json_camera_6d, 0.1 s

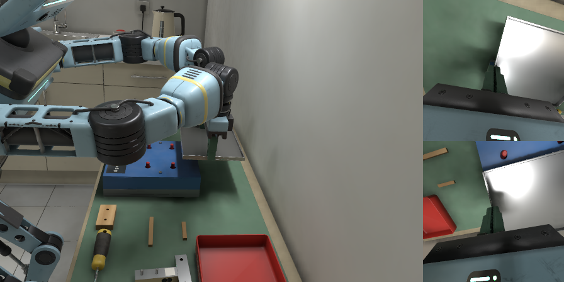R -1 36 948, -10 89 44, -13 -45 88, 3. L -27 -54 1133, -10 90 43, 12 44 -89, 3. Base. Camera 1393, 9 -90 -43
{"right": {"position": [-0.001, 0.036, 0.948], "rotation": [-0.987, -0.034, -0.159, -0.126, -0.455, 0.882], "gripper": 0.003}, "left": {"position": [-0.027, -0.054, 1.133], "rotation": [0.988, 0.033, 0.152, 0.122, 0.441, -0.889], "gripper": 0.003}, "base": [0.000, 0.000, 0.000]}

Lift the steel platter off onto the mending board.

{"right": {"position": [0.037, 0.038, 0.955], "rotation": [-0.988, -0.024, -0.154, -0.126, -0.456, 0.881], "gripper": 0.000}, "left": {"position": [0.010, -0.051, 1.139], "rotation": [0.989, 0.023, 0.149, 0.123, 0.442, -0.888], "gripper": 0.000}, "base": [0.000, 0.000, 0.000]}
